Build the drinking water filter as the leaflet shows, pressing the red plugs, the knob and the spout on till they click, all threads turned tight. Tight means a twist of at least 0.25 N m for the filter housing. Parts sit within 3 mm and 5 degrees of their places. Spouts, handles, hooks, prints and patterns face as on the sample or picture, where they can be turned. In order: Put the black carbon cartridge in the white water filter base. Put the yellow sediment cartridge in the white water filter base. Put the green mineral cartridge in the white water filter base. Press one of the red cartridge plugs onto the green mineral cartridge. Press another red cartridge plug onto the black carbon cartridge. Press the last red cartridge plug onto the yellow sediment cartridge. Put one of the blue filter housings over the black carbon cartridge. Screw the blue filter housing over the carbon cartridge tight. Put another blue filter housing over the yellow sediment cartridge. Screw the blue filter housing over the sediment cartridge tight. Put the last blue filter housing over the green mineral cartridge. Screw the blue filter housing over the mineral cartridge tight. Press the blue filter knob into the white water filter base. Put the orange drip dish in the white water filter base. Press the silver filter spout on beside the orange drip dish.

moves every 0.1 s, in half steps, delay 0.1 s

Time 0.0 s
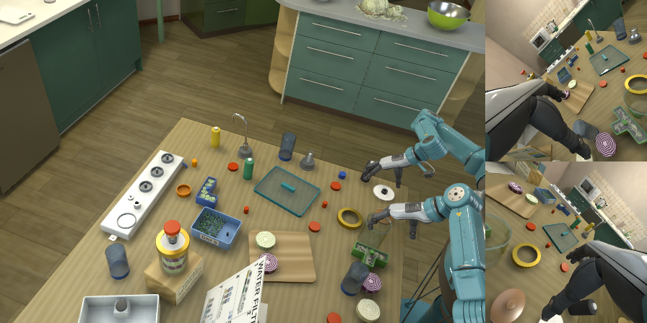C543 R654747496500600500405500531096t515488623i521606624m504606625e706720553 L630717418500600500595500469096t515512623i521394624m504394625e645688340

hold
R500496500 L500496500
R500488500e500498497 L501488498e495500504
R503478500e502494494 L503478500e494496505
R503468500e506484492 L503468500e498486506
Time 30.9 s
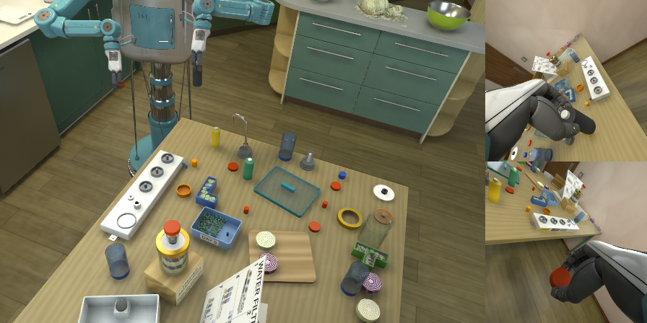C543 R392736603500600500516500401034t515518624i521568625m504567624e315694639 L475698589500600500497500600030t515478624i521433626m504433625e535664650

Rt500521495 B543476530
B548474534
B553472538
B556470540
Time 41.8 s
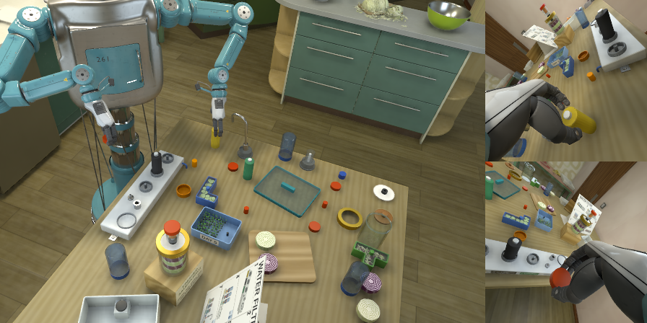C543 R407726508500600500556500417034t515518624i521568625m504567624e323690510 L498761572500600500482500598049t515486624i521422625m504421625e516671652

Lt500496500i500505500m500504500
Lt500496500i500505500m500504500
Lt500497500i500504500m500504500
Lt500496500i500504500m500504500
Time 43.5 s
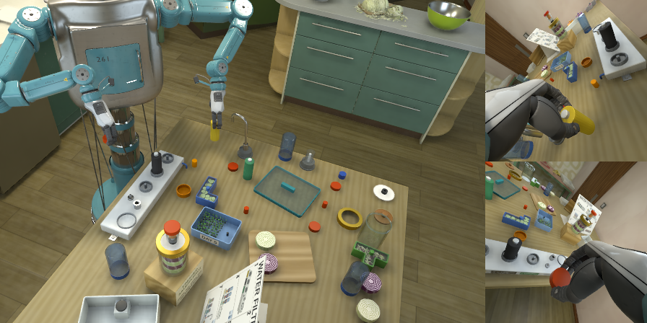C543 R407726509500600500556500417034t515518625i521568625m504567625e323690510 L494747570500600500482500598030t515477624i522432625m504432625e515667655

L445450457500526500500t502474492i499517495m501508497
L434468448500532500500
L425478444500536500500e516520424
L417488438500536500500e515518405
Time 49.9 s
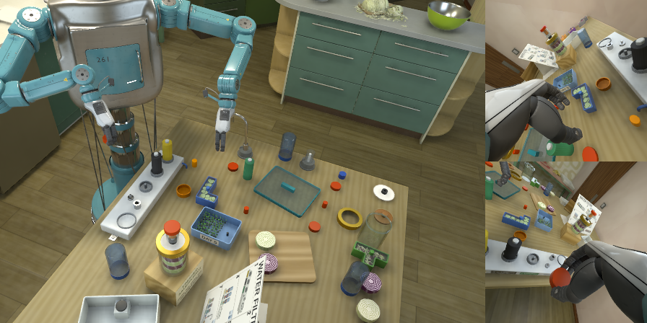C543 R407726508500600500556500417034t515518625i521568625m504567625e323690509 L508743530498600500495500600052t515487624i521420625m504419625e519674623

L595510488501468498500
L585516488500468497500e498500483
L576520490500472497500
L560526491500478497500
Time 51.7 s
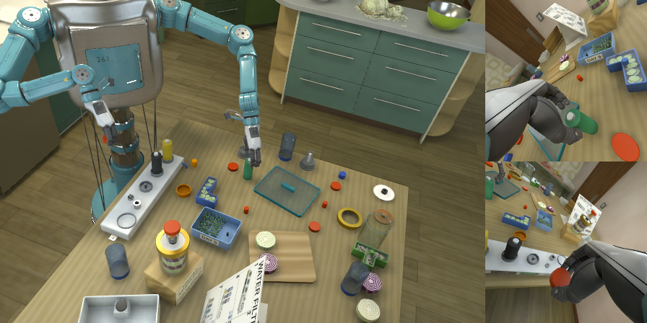C543 R407726509500600500556500417034t515518625i521568625m504567625e323690509 L533760527500600500466500594054t515488624i521419625m505418625e516681615

hold
L500504500
L500500500
hold
Lt501497500i500503500m500503500
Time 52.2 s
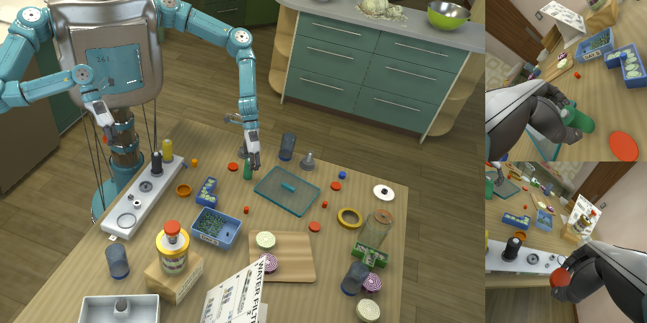C543 R407726509500600500556500417034t515518625i521568625m504567625e323690509 L533763527500600500466500594054t515488624i521419625m505418625e516682614

Lt501495500i500505500m500505500
Li500505500
Lt500496500i500505500m500505500
Lt500496500i500505500m500505500
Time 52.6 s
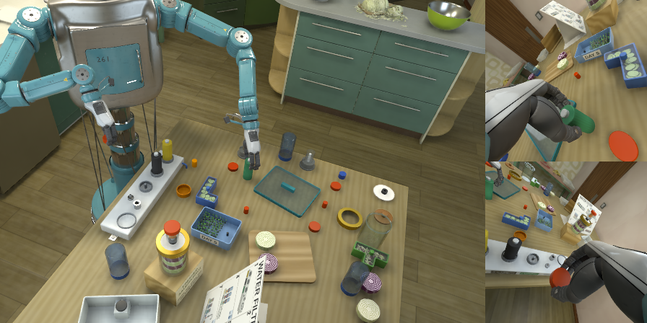C543 R407726509500600500556500417034t515518625i521568625m504567625e323690509 L533763527500600500466500594045t515483624i521424625m505423625e516682614

Lt500496500i500504500m500505500
Lt500496500i500504500m500505500
Lt500496500i500504500m500505500
Lt500496500i500504500m500505500
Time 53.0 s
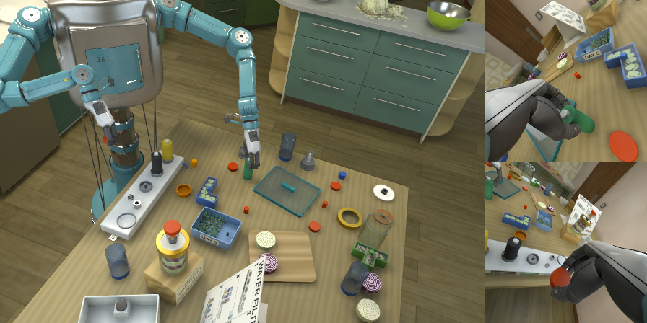C543 R407726509500600500556500417034t515518625i521568625m504567625e323690509 L533763527500600500466500594034t515479625i521430625m505430625e516682614

Lt500499500i500501500m499500500
Lt500489498i500505499m500502499
Lt501479495i500511497m500505498
Lt502474492i499516495m500509497
hold
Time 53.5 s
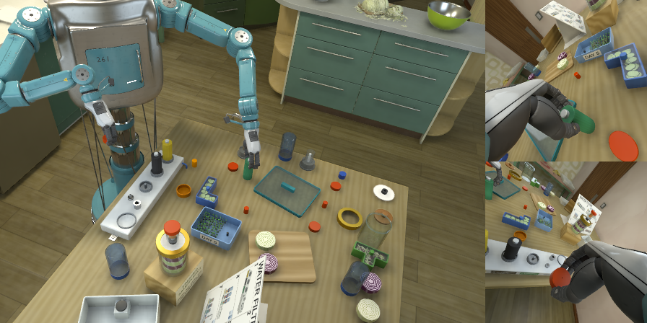C543 R407726509500600500556500417034t515518625i521568625m504567625e323690509 L533763527500600500466500594031t515476624i521430625m504430625e516682614

Lt503475492i499518495m500511496
hold
Lm501510497
R496500499 L500494500
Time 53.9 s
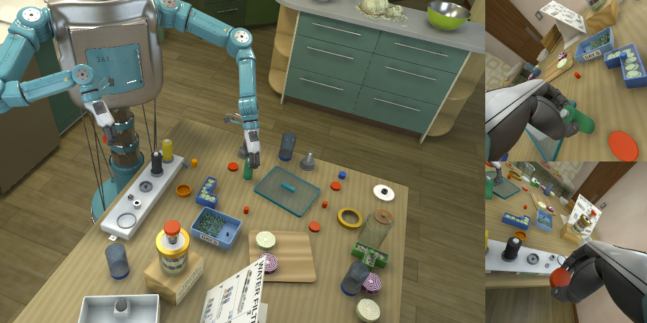C543 R407726509500600500556500417034t515518625i521568625m504567625e323690509 L533763527500600500466500594030t515476624i521431625m503431625e516682614

R477500490 L500470500
R456500478 L497440498
R434500471 L479418494
R422500467e409474523 L457410487e509462512
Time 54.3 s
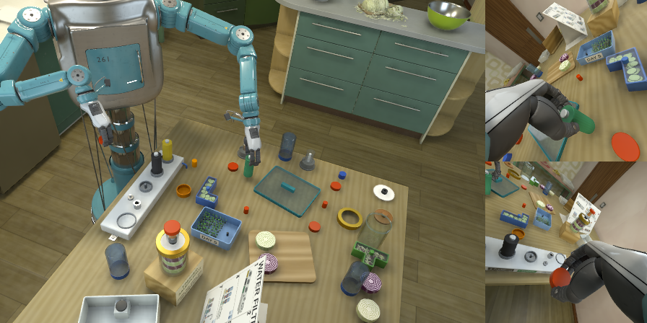C543 R402726506500600500556500417034t515518625i521568625m504567625e317689510 L533757527500600500465500594030t515476624i521431625m504431625e517680616

R428500469e415470525 L435424480e507468498
R444500474 L417444473
R469500484 L405468469
L399482467
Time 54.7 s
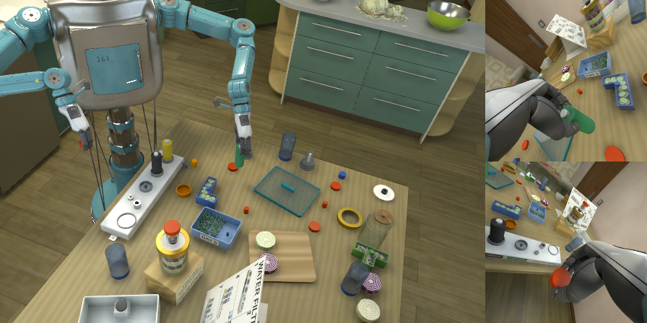C543 R387726499500600500556500417034t515518625i521568625m504567625e299684516 L517740522500600499465501594030t515476624i521431625m504431625e518674615

L396492467
R500500500 L396496467
L395498466e478508437
L395498466e473506434
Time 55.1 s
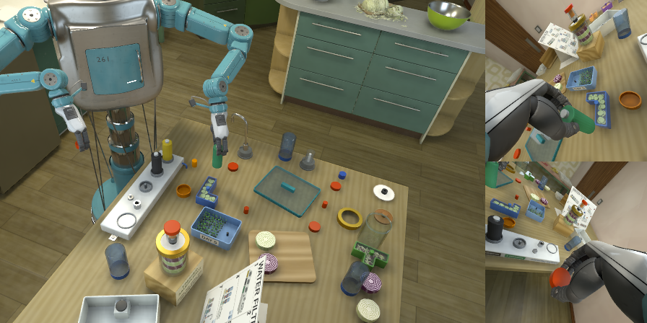C543 R386726499500600500556500417034t515518625i521568625m504567625e299684516 L498738516500600500465500594030t515476624i521431625m504431625e515676607

L396498467e466510430
L396500467500498500500e460512428
L396500467
L397498466500500500500
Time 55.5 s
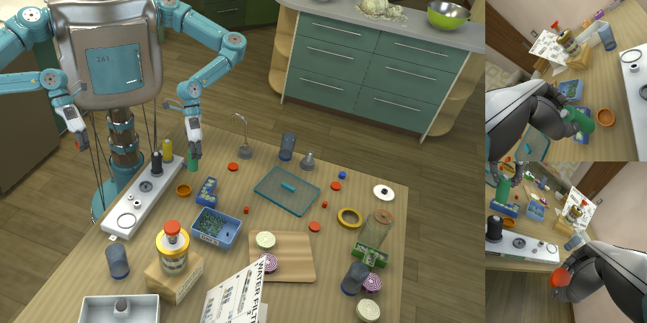C543 R386726499500600500556500417034t515518625i521568625m504567625e299684516 L473738508500600500465500594030t515476624i521431625m504431625e506679588

L396498467
L396500467e436510433
L398506469e432510437
L406512470e430512443
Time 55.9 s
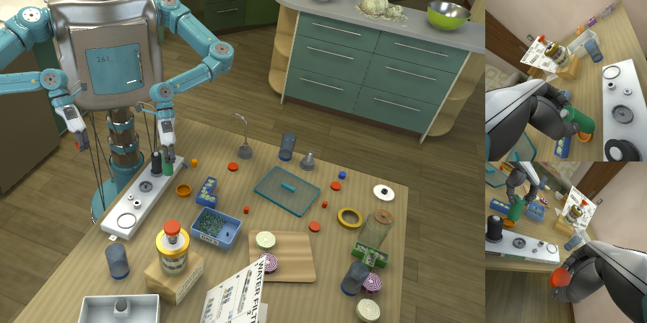C543 R386726499500600500556500417034t515518625i521568625m504567625e299684516 L451738501500600500465500594030t515476624i521431625m504431625e493681574

L424524477e439518458
L448532482e452520473
L473524492
hold
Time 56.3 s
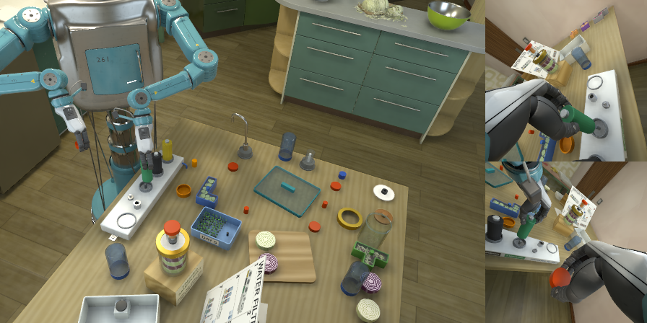C543 R386726499500600500556500417034t515518625i521568625m504567625e299684516 L437743496500600500465500594030t515476624i521431625m504431625e483684568

hold
hold
hold
hold
hold
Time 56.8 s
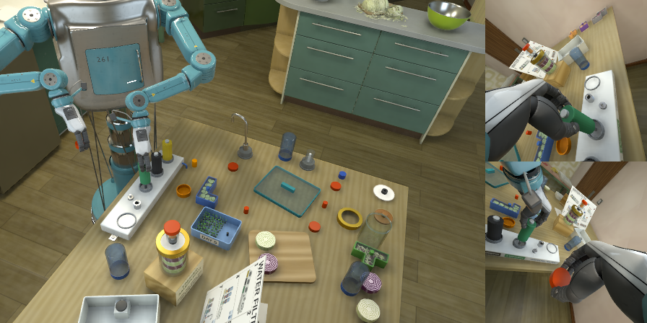C543 R386726499500600500556500417034t515518625i521568625m504567625e299684516 L436744496500600500465500594030t515476624i521431625m504431625e483685568

hold
L498512503t504464487i499524492m501514495
L496524505t505462484i499526490m501515494
L498526506t505460483i499527490m501516494
L500522503i498527490
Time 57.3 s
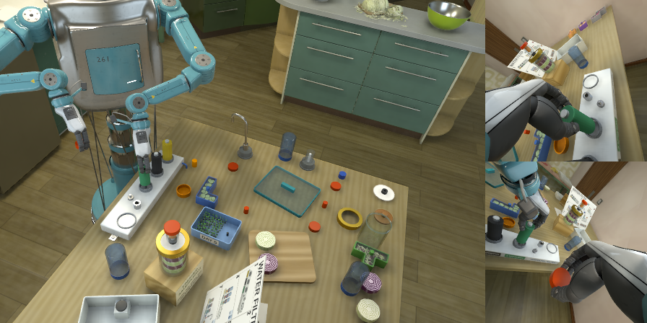C543 R386726499500600500556500417034t515518625i521568625m504567625e299684516 L436748497500600500465500594029t515476624i523432625m505432625e482687568

L500522500
L498522499
L500518500
L502512501500500500500
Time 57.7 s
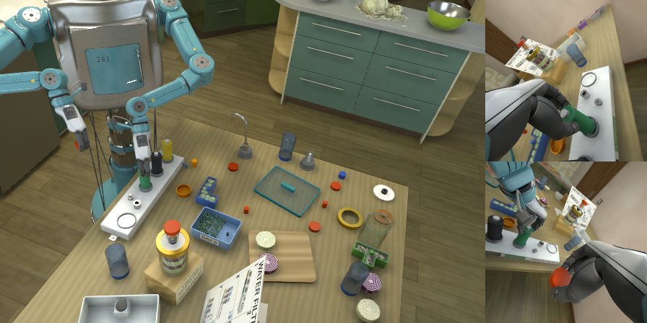C543 R386726499500600500556500417034t515518625i521568625m504567625e299684516 L436751497500600499465501594029t515476624i521431625m505432625e481689569

hold
hold
L502512501
L500520503
